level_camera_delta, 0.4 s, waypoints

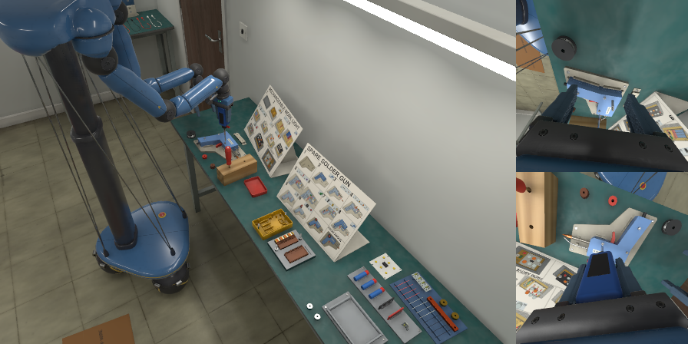R -160 1078 1562, 0 100 0, -85 0 53, 46. L -273 1156 1726, 19 92 -34, 87 0 49, 81. Base. Camera 1289, 1 68 73, 100 -1 0

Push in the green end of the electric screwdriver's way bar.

R498504501500500500490 L500500500 B500500500
